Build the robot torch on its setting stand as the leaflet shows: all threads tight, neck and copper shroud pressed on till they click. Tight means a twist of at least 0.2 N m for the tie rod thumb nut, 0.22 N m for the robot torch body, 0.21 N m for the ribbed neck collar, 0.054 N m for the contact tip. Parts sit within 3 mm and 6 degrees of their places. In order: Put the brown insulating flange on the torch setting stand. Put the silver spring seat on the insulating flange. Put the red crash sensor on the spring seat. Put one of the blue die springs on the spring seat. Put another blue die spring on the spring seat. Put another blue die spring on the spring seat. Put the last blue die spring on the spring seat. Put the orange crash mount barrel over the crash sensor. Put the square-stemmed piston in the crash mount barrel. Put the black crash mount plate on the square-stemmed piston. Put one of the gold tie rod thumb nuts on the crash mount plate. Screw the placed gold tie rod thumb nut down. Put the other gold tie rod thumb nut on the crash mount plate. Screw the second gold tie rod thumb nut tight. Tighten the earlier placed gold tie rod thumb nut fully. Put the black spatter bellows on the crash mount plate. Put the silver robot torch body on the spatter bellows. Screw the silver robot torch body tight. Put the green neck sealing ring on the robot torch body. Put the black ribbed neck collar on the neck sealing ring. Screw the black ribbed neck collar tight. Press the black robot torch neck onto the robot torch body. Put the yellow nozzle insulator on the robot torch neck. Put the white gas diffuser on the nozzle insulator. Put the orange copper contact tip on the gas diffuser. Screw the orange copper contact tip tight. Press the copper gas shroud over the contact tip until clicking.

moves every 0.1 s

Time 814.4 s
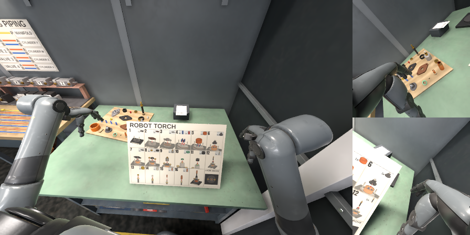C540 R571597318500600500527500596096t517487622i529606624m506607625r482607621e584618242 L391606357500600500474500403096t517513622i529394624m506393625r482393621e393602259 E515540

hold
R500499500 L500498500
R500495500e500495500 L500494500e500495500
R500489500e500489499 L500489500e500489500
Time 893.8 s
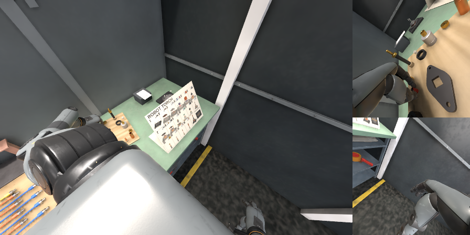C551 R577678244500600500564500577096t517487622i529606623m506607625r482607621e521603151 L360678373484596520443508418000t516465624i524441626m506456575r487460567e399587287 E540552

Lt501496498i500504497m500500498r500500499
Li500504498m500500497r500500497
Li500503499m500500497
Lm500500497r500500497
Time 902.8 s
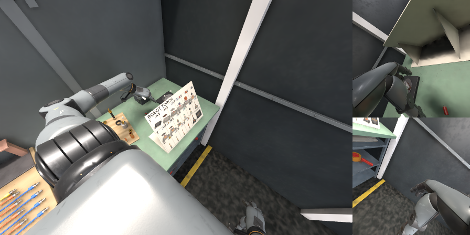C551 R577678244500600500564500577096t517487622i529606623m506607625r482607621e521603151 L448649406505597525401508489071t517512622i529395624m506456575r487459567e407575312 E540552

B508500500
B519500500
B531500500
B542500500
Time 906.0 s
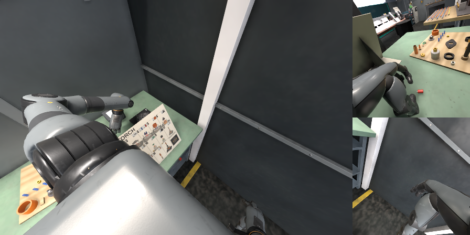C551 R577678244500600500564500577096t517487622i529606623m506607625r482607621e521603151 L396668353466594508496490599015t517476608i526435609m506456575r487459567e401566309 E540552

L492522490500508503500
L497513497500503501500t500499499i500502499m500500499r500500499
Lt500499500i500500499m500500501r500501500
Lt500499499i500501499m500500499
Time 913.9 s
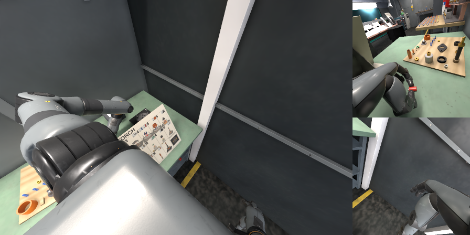C551 R577678244500600500564500577096t517487622i529606623m506607625r482607621e521603151 L394666351463593508504493600001t517468607i525445609m506456568r487459560e400564308 E540552

L500481500
L500487500
L500494500
hold
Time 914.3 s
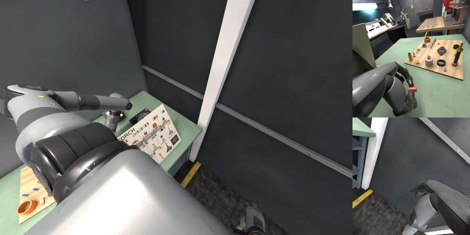C551 R577678244500600500564500577096t517487622i529606623m506607625r482607621e521603151 L393661351463593508504493600001t517468607i525445609m506456568r487459560e399558308 E540552

hold
hold
hold
B498500500
B493500500
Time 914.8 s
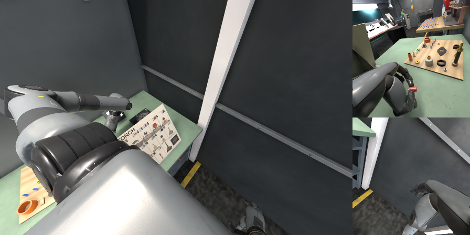C551 R577678244500600500564500577096t517487622i529606623m506607625r482607621e521603151 L393661351463593508504493600001t517468607i525445609m506456568r487459560e399559308 E540552

B486500500
B478500500
B471500500
L498499498 B464500501
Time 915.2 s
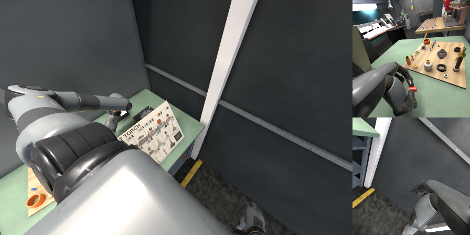C551 R577678244500600500564500577096t517487622i529606623m506607625r482607621e522603152 L393662351463593508504493600001t517468607i525445609m506456568r487459560e400559310 E540552

B457500501
B451500501
B446500500
B442500500
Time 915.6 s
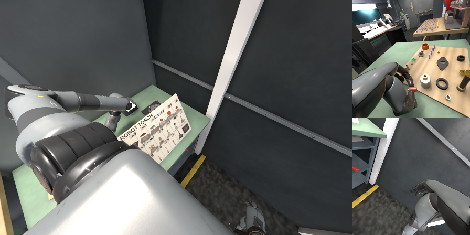C551 R577678244500600500564500577096t517487622i529606623m506607625r482607621e523603153 L393661351463593508504493600001t517468607i525445609m506456568r487459560e401559311 E540552

B437500501
B434500501
B431500501
B430500500
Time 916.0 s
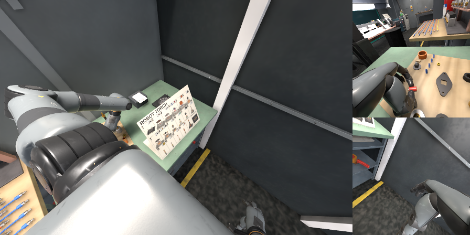C551 R577678244500600500564500577096t517487622i529606623m506607625r482607621e524603154 L393661351463593508504493600001t517468607i525445609m506456568r487459560e402559311 E540552

B429500501
B429500501
B430500501
B432500500
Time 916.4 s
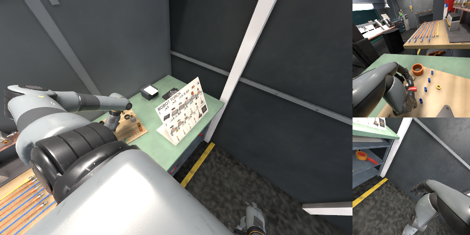C551 R577678244500600500564500577096t517487622i529606623m506607625r482607621e524603154 L393661351463593508504493600001t517468607i525445609m506456568r487459560e402559311 E540552

B435500500
B437500500
B441500501
B446500501
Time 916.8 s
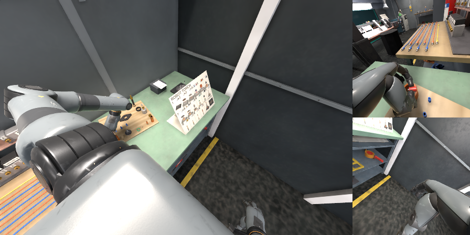C551 R577678244500600500564499577096t517487622i529606623m506607625r482607621e523603154 L394661351463593508504493600001t517468607i525445609m506456568r487459560e402559311 E540552

B451500501
B456500500
B463500500
B471500500
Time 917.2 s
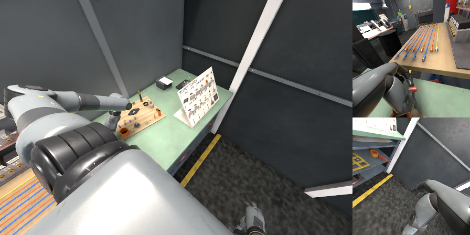C551 R577678244500600501564499577096t517487622i529606623m506607625r482607621e523603153 L394661351463593508504493600001t517468607i525445609m506456568r487459560e401559310 E540552

B478500500
B485500500
B492500500
hold
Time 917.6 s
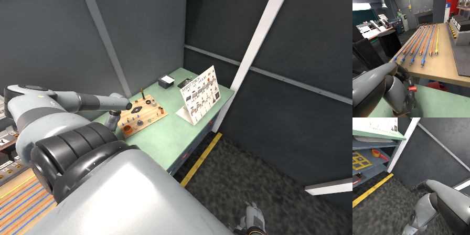C551 R577678244500600500564499577096t517487622i529606623m506607625r482607621e521603152 L394661351463593508504493600001t517468607i525445609m506456568r487459560e400559309 E540552

hold
hold
hold
hold
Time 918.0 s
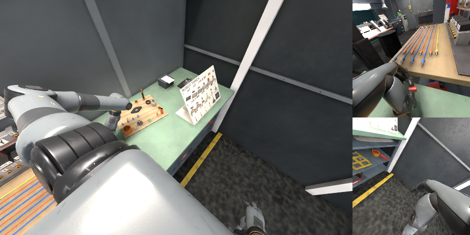C551 R577678244500600500564500577096t517487622i529606623m506607625r482607621e521603151 L393661351463593508504493600001t517468607i525445609m506456568r487459560e399559308 E540552

L502500500500499499500
L516501502499494494500
L531503505498489487500
L543504507497484482500
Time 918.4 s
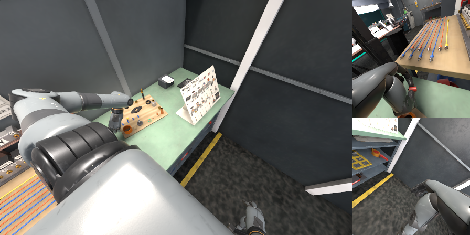C551 R577678244500600500564500577096t517487622i529606623m506607625r482607621e521603151 L403662352475597502491495600001t517468607i525445609m506456568r487459560e400561309 E540552

L549505507497481479500
L552506506499481478500
L552506505501480477500
L552506505503480477500t501496499i499503499
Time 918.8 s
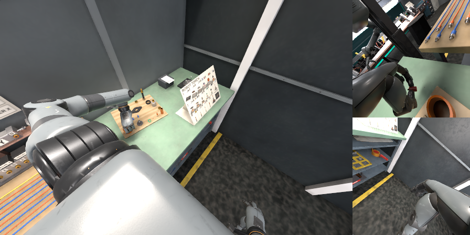C551 R577678244500600500564500577096t517487622i529606623m506607625r482607621e521603151 L427665354508600499462504593001t517468607i525445609m506456568r487459560e401570308 E540552

L553507505504480477500t501495498
L553508504505480478500i499504498m500500499r500499499
L553508504507480478500e498520481
L553508503509481479500
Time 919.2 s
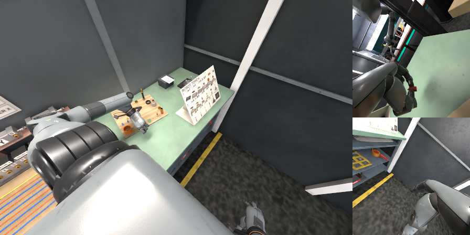C551 R577678244500600500564500577096t517487622i529606623m506607625r482607621e521603151 L452668357538591514439513578000t517467607i525445609m506456567r487458560e401579301 E540552

L553509503510480479500r500500499
L554510503511480480500
L553510502513480481500
L551510502514481483500e513532468
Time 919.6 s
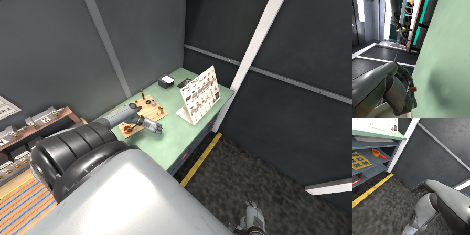C551 R577678244500600500564500577096t517487622i529606623m506607625r482607621e521603151 L476671360554573542424522561000t517467607i525445609m506456567r487458559e404593289 E540552

L546511501513483485500
L536510501510487489500
L524509501507491493500
L512505500504495497500
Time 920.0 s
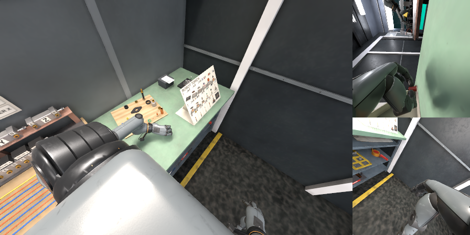C551 R577678244500600500564500577096t517487622i529606623m506607625r482607621e521603151 L489675361555559559418526550000t517467607i525445609m506456567r487458559e411604279 E540552

hold
Lt502497499i500503498r500500501
Lm500500501
Lt501497499r500501502
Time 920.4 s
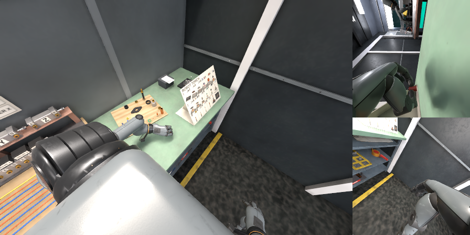C551 R577678244500600500564500577096t517487622i529606623m506607625r482607621e521603151 L490675361555558560417526550000t518467607i525445609m506456567r487458560e412605278 E540552

Li500503499m500500502
hold
hold
L500506500
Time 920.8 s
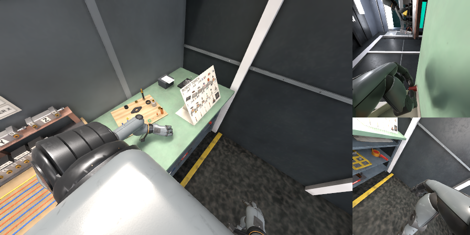C551 R577678244500600500564500577096t517487622i529606623m506607625r482607621e521603151 L489675361555558560417526550000t518467607i525445610m506456569r487459561e412605278 E540552

L500512500
L501513500
L500511500
L500508500
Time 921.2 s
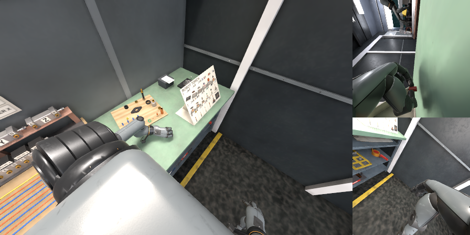C551 R577678244500600500564500577096t517487622i529606623m506607625r482607621e521603151 L490681361555558560417526550000t518467607i525445610m506456569r487459561e415607279 E540552

L500506500
hold
hold
hold
hold
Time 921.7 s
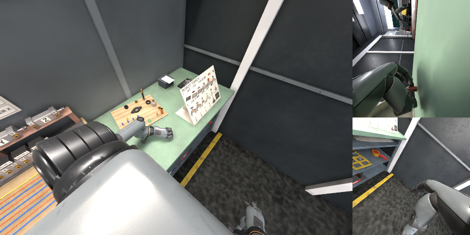C551 R577678244500600500564500577096t517487622i529606623m506607625r482607621e521603151 L490682361555558560417526550000t518467607i525445610m506456569r487459561e416608279 E540552

L499501500
L500502500
L500502500
L500502500
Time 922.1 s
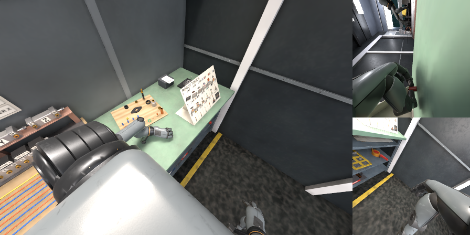C551 R577678244500600500564500577096t517487622i529606623m506607625r482607621e521603151 L489682361555558560417526550000t518467607i525445610m506456569r487459561e416608279 E540552

L500502500
L500500500
hold
hold
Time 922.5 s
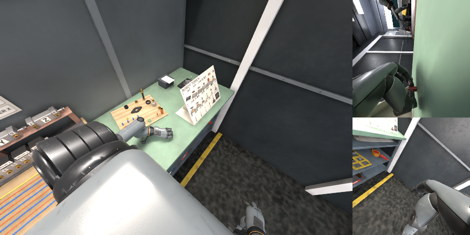C551 R577678244500600500564500577096t517487622i529606623m506607625r482607621e521603151 L490682361555558560417526550000t517467607i525445610m506456569r487459561e416608279 E540552

hold
hold
hold
L499500499
hold
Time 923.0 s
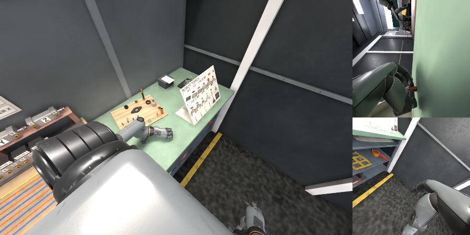C551 R577678244500600500564500577096t517487622i529606623m506607625r482607621e521603151 L489682361554558560417526550000t517467607i525445610m506456569r487459561e416608279 E540552

L499500499
hold
hold
hold
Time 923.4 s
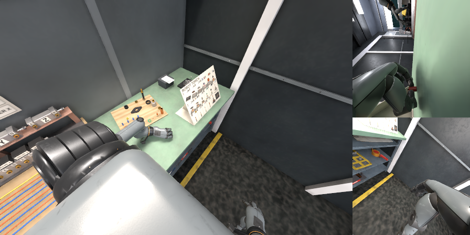C551 R577678244500600500564500577096t517487622i529606623m506607625r482607621e521603151 L489682360555558560417526550000t517467607i525445610m506456569r487459561e416608279 E540552

Lt501498500i500502499
Lt499500500i500501500
Lt500501500i500499500
Lt500502500i500498500
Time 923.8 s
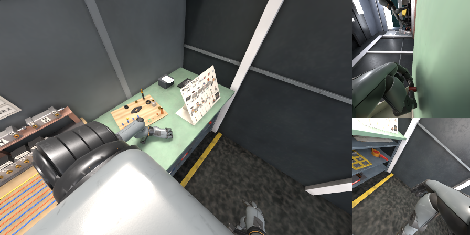C551 R577678244500600500564500577096t517487622i529606623m506607625r482607621e521603151 L489682360555558560417526550002t517468608i525444610m506456569r487459561e416608279 E540552

Lt500502500i500497500
Lt500503500i500497500
Lt500508501i501490499m500500502r500500502
Lt501506500m500501504r500501504
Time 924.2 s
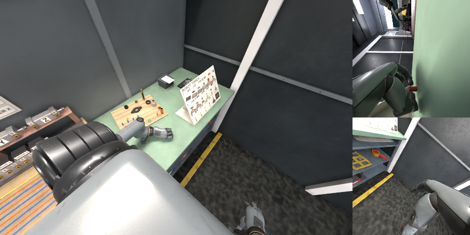C551 R577678244500600500564500577096t517487622i529606623m506607625r482607621e521603151 L489682360554558560417526550011t517474608i525437609m506456570r487459562e416608279 E540552

Lt501502499m500501505r500501504
Lr500500503
Lt500499500r500500502
hold
Lm500500501r500500501
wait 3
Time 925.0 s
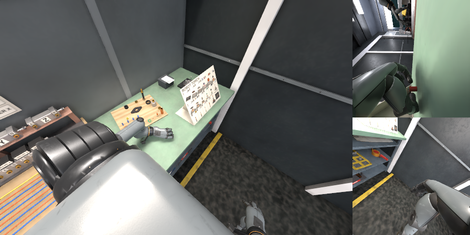C551 R577678244500600500564500577096t517487622i529606623m506607625r482607621e521603151 L489682360555558560417526550013t518474608i526433609m506457575r487460567e416608279 E540552

L499497498
L497495497
L496492495
L495490494
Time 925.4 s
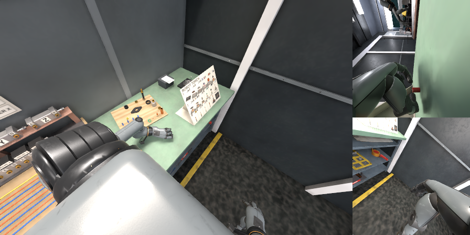C551 R577678244500600500564500577096t517487622i529606623m506607625r482607621e521603151 L488680359554558560417526550013t518474608i526433609m506457575r487460567e414607277 E540552

L493487492
L492484491
L491482490
L491482490
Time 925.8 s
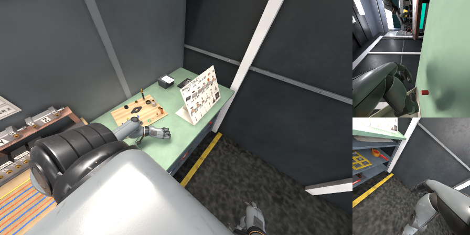C551 R577678244500600500564500577096t517487622i529606623m506607625r482607621e521603151 L484673355554558560417526550013t518474608i526433609m506457575r487460567e409603272 E540552

L494489493
hold
hold
hold
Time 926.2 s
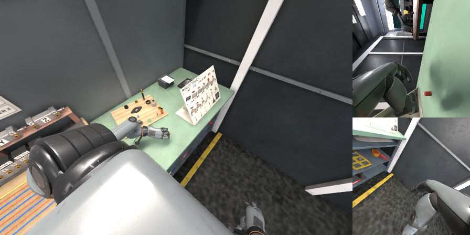C551 R577678244500600500564500577096t517487622i529606623m506607625r482607621e521603151 L483671354554558560417526550013t518474608i526433609m506457575r487460567e407601270 E540552

hold
hold
Lt500501501i500499502
Lt499506508i500491510
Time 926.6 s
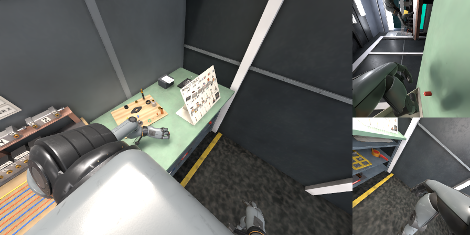C551 R577678244500600500564500577096t517487622i529606623m506607625r482607621e521603151 L483671354555558560417526550015t518475609i526432611m506457575r487460567e407601270 E540552

L500500500t499520515i502477516
Lt500529513i503470512
Lt500530505i502476503
Li501486498
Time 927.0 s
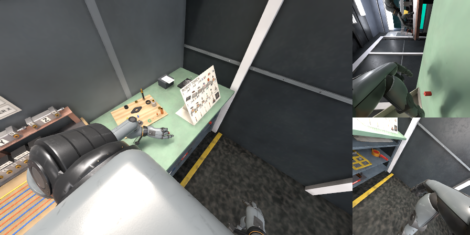C551 R577678244500600500564500577096t517487622i529606623m506607625r482607621e521603151 L483671354555558560417526550063t517507623i529399625m506457575r487460567e407601270 E540552

hold
Lt500503499
hold
hold
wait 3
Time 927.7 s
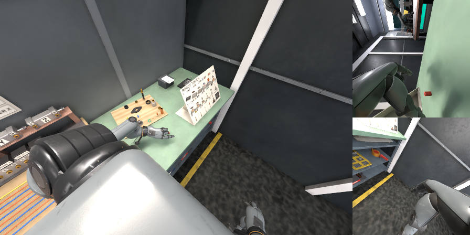C551 R577678244500600500564500577096t517487622i529606623m506607625r482607621e521603151 L483671354555558560417526550071t517512622i529394624m506457575r487460567e407601270 E540552

L501495502497502503500t500490502i499503501e492491511
L503491504493503508500t500484502i499509502
L504491506489504512500t500483501i499511501
L505493507487505514500t500487500i499512500
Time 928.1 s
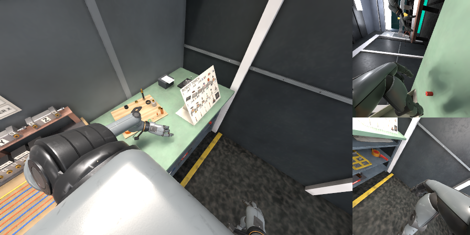C551 R577678244500600500564500577096t517487622i529606623m506607625r482607621e521603151 L484668355549572550417521551048t517496624i528405625m506457575r487460567e402595278 E540552

L507495508486506515500t500488500i499510500
L507497509485506516500t500486500i499511500
L507498509485506517500t500484500i499511500e509478550
L506500509485506517500i499511500
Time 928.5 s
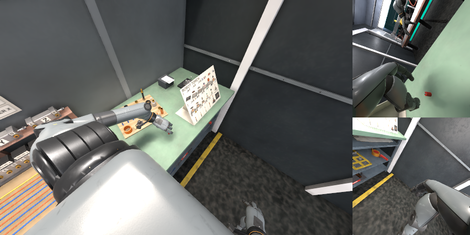C551 R577678244500600500564500577096t517487622i529606623m506607625r482607621e521603151 L487668358532591528418512555024t517479624i527419625m506457575r487460567e403585299 E540552

L505502508488504515500t500493500i499511500
L503504505492503510500t500495500i499512500
L501502502496502505500t500499500i499506500
Lt500498500i499506500
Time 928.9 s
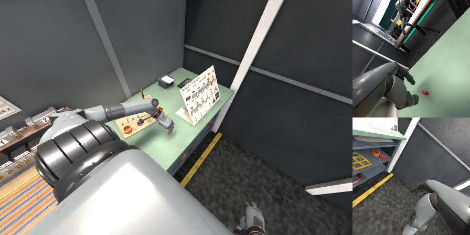C551 R577678244500600500564500577096t517487622i529606623m506607625r482607621e521603151 L487670359520596517419507558013t517474624i526431625m506457575r487460567e408583309 E540552

Lt501498499i500505499m500500499
Lt500499500i500503500m500499500
Lt500498500i500504499
Lt500496499i499505498m500500497r500500497
